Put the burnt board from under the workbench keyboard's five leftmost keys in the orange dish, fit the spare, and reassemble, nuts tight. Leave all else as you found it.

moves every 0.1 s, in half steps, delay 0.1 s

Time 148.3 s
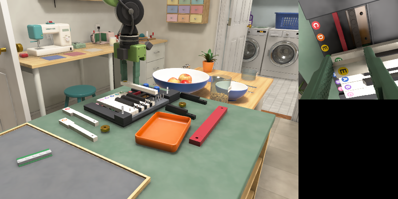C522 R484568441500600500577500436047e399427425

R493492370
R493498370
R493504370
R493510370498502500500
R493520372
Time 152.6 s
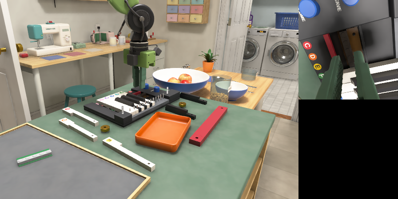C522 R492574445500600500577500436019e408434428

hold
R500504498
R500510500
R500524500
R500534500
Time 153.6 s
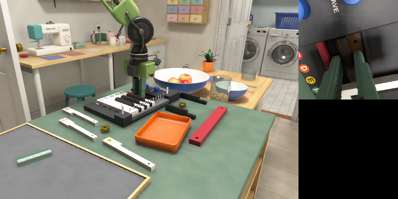C522 R492584445500600500577500436019e412438429

hold
hold
hold
hold
hold
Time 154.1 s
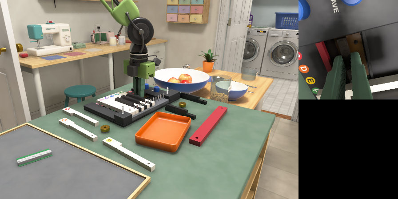C522 R492584445500600500577500436011e412438429

hold
R500484500
R500466500
R500452500
R502450494
R510454466
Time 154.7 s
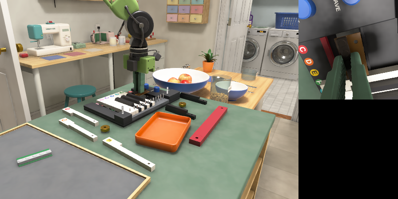C522 R492578445500600500577500436011e409435428

R519464432
R529478404
R533486392
R533496386
R533500384
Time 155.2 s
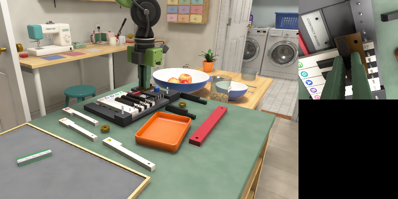C522 R498569426500600501577501436011e408433416

R535506384
R533514386
R531522392
R529526404
R521528432
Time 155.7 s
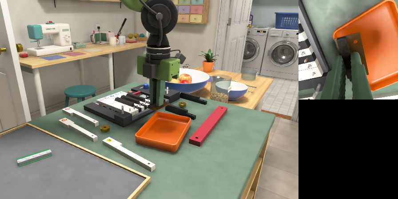C522 R507572395500600501577501436011e415438399

R512524462
R504514486
hold
hold
hold
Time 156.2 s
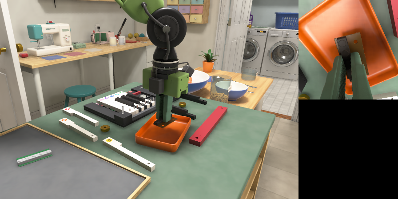C522 R510577385500600500577500436011e419443393

R500504500
R500510500
R500522500
R500532500
R500534500
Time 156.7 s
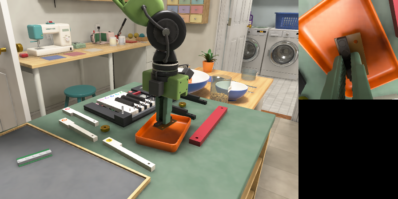C522 R510579385500600500577500436011e420444393

R500530500
R500520500
R500510500
hold
hold
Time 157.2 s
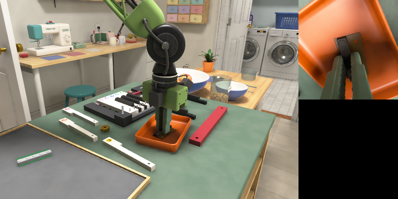C522 R510585385500600500577500436011e423447393

R500500500
hold
hold
hold
R500500500500500500510
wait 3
R500498500
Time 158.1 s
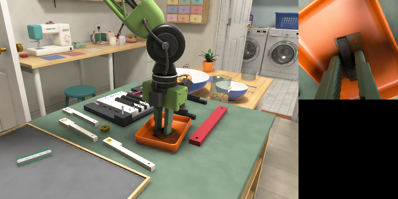C522 R510585385500600500577500436021e423447393

R500490500
R500478500
R500466500
R488460496
R460456484500504500500
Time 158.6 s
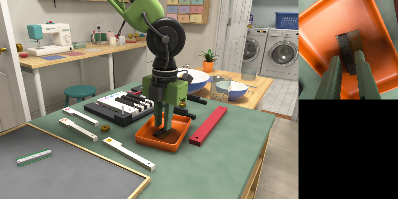C522 R510581385500600500577500436021e421445393

R430456471500508500503
R406466459500510500500
R392478455500510500504
R385486451500512500500
R385492453500512502500
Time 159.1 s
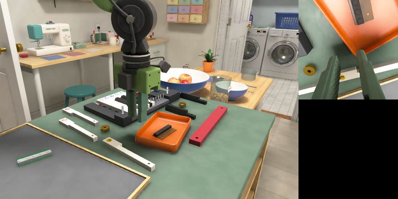C522 R490571376501600500572500431027e405430389

R387498451500512502500
R387500451500512502505
R385502451500512502500
R385508453498512502500
R392514455498512502500
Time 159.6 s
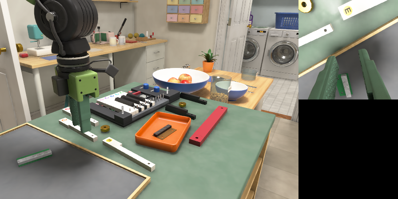C522 R459571362501600500563500423032e386419381

R408518463500508502500
R438520473
R466518484500502500503
R486510494
hold
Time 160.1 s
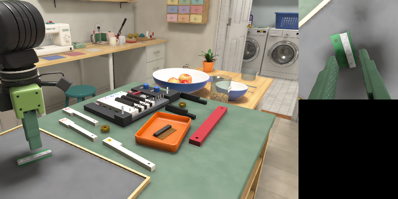C522 R438575354501600500558500419033e378415375

hold
hold
hold
R502510500500498502487
R502520500
R502528498
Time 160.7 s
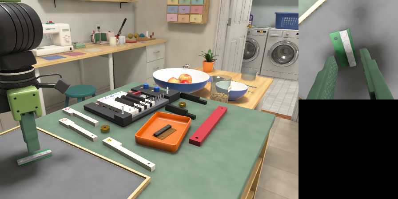C522 R437576353500600500559500419035e379416375

R500528498
R500528500
R498526502
R500518500
R500508500500500500478
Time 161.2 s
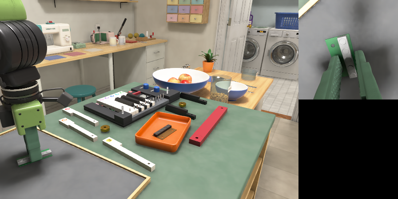C522 R437584353500600500559500419022e385420373

R500502500
hold
hold
hold
hold
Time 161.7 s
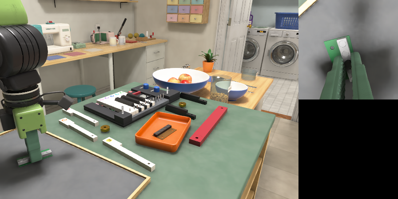C522 R437585353500600500559500419011e386420372

hold
hold
R500492500
R500482502500502500500
R508464518500516500500
R520452534500534500500
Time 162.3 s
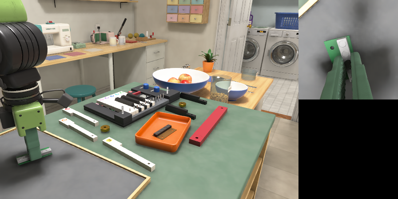C522 R437583353500600500558500419011e384419373

R531454550500548500500
R537466560500560500500
R539476566500564500500
R541482566500564500500
R541488566500566500500
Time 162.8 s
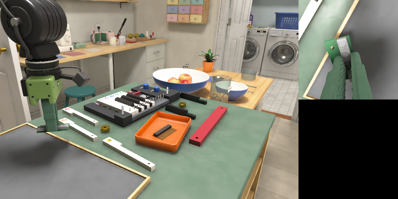C522 R445573367500600500515500401011e381415384

R541492566500566498500
R541494568502566498500
R541496568502566500500
R541498568500566500500
R541500570500566500500
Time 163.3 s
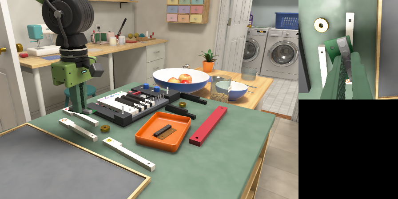C522 R457570386499600500454500411011e385417394

R543500570500568498500
R543500570500568498500
R543500572502568500500
R543500572502568500500
R543500572500568500500
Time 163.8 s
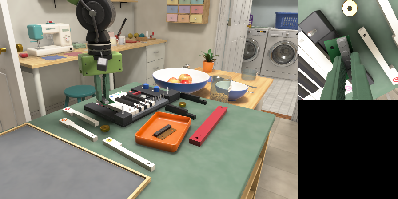C522 R468570405500600500410499457011e392420405

R543500572500568498500
R543502570500568498500
R543500570500570500500
R543502572502570500500
R545506574502568498500
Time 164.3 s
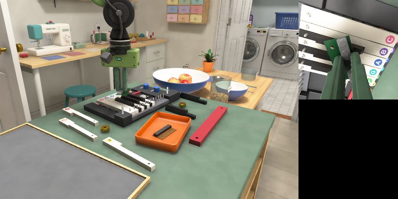C522 R480570425499600500402500521011e398425416

R545506574500564498500
R541514568500546500500
R535520558500522500500
R520520538
R508518516
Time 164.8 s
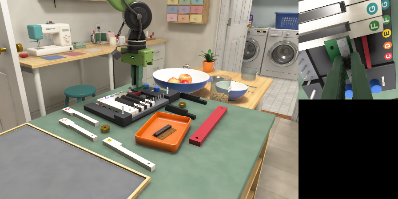C522 R491573443500600500423500564011e406433427

R502516500
R500516498
R500512500
hold
hold
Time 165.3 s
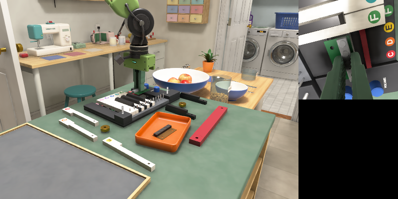C522 R492578445500600500423500564011e409435428

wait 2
R500502500500502500500
R500506500
R500510500
R500512500
R500512500
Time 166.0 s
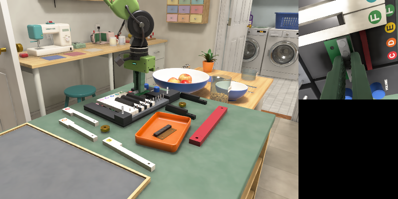C522 R492579445500600500424500564011e410436428

R500510500
R500510500
R500510500
R500512500
R500512500
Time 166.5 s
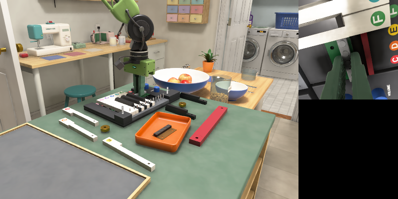C522 R492582445500600500424500564011e411437429

R500512500
R500508500
hold
hold
R500502500500500500510
R500502500500500500507
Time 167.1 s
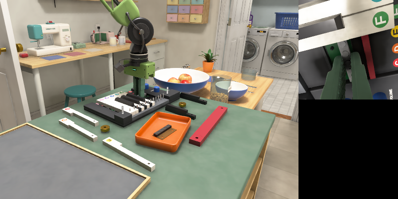C522 R492584445500600500424500564011e412438429

hold
hold
R500496500
R500484500
R500468500
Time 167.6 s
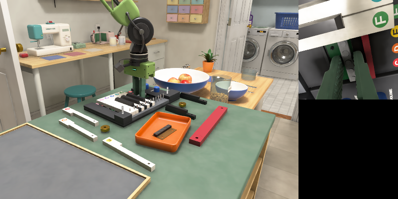C522 R492584445500600500424500564018e412438429

R500454500
R498448492500500500505
R494444464
R489448434500500500510
R483460404
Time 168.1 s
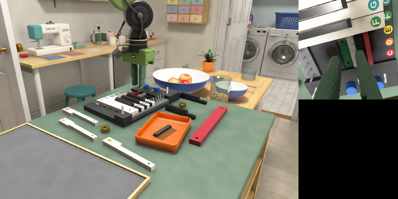C522 R491570440500600500424500564025e406432426

R481474386500500500509
R481486378
R479494376500500502508
R481500376
R479506376498500500508
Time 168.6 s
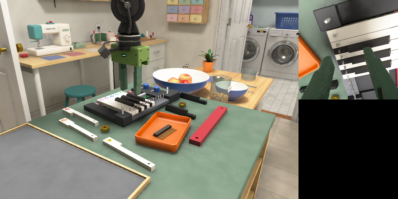C522 R486565408500600501423499564046e399426408

R479516378
R481524382500500500507
R483538394
R485544412
R491542444
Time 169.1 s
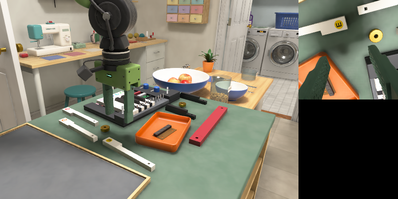C522 R481572377500600501424499564060e399426390

R496532474
R498518492
hold
R500498500
hold
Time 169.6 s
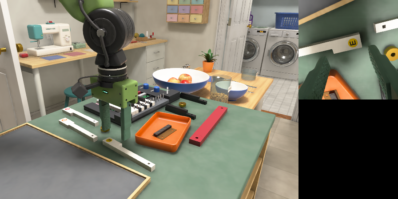C522 R480578371500600500423500564060e403429385

hold
R500502500500500500497
R500508500500502500500
R500518502
R502530502
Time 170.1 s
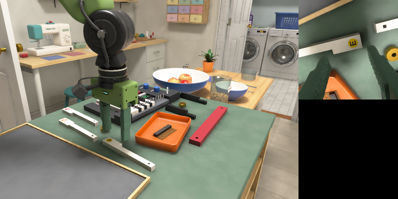C522 R480579371500600500424500565057e403430385

R502536500
R500526500
R500510500500500500480
R500502500
hold
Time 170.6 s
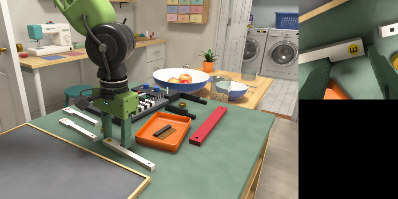C522 R480585372500600500424500565053e407433385

hold
hold
hold
hold
hold
R500492500
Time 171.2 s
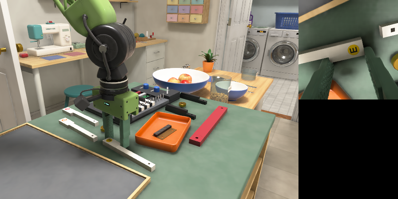C522 R480585372500600500424500565047e407433385

R500478502
R500452512
R502428526
R503424556
R505436584
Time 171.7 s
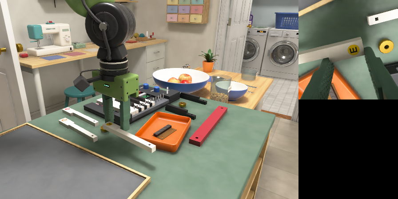C522 R480573376500600500424500565047e401428387

R507462604
R507484612
R507498616
R507500618
R509500618500502500500
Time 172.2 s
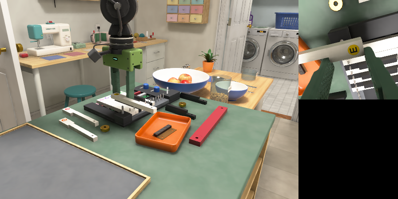C522 R482566405500600500424500565047e397424403

R509500618
R507502616
R507506614
R507516608
R505528596
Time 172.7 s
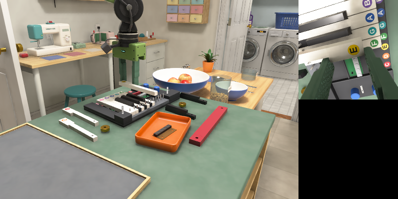C522 R484567437500600499425500566047e399426421

R503534564
R502530532
R502516510
hold
hold
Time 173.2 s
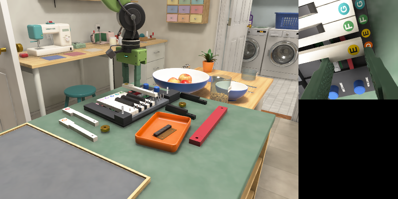C522 R485573449500600500425500566047e403431430

R500500500
hold
R500502500
R500504500
R500508500
R500510500
R500512500
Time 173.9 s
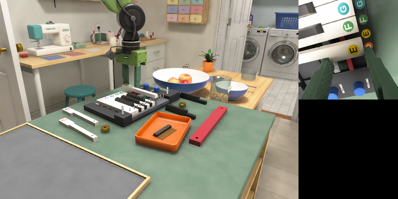C522 R485575450500600500425500566047e404431430

R500512500
R500510500
R500510500
R500510500
R498512500500498500500
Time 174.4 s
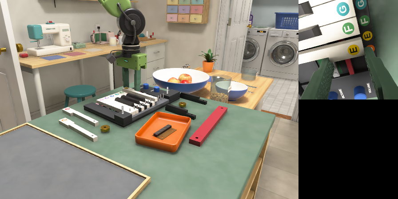C522 R485578450500600500425500566047e405432430

R498510498
R498510498500498500500
hold
R500502500
hold
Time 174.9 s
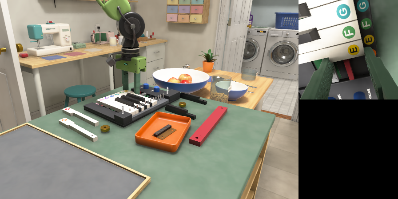C522 R484580449500600500424500565047e406433431

hold
R500500500500500500510
R500500500500500500507
hold
hold
hold
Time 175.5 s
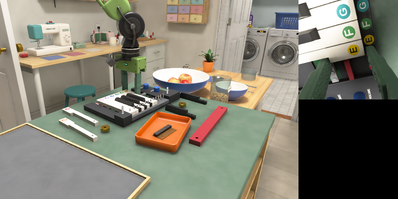C522 R484580449500600500424500565054e406433431

R500492500
R500482500
R500470500
R500462498500498500497
R486460478500484500500
R469466448500464500497
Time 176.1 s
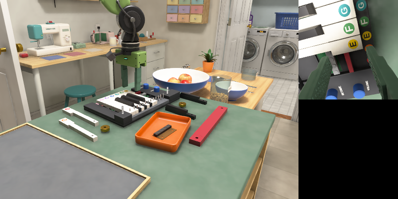C522 R484574449500600500423500564052e403431430

R457474424500448500500
R451486417500438500500
R449494415500434500496
R449498415500434500500
R451500415500434500496
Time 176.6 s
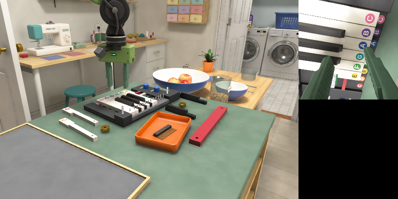C522 R473568430500600500402500520045e393422418

R451502417498434502500
R451504417498434502497
R453510418500436500500
R453516418500436500497
R453524420498438500500
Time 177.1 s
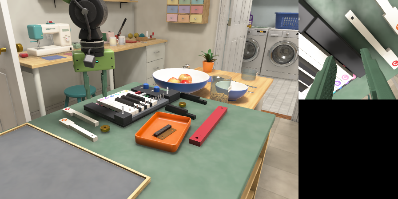C522 R460570407500600501409501459038e386417406

R453532420498440500500
R465536438500458502500
R480534464500480502500
R492524486
hold
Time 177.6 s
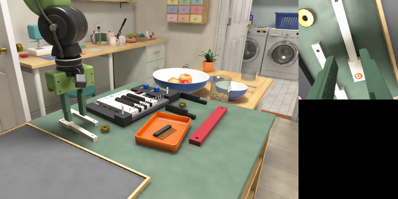C522 R450578389500600501435500424035e387418395

hold
R500508502500500500489
R500520500
R500532500
R500536500
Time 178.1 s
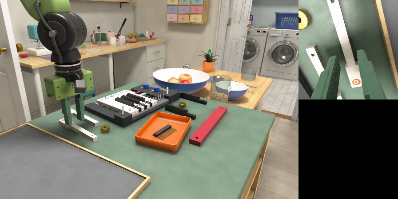C522 R449581388500600500435500424023e389419395

R500524500
R498510500500500500483
R498502500
hold
hold
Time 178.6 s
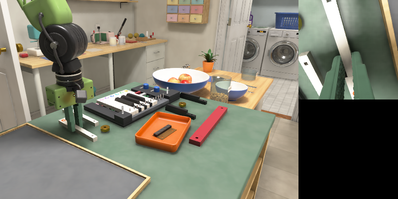C522 R449586388500600500435500424013e393422394

hold
hold
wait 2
R500492500
R502478502
R510448512
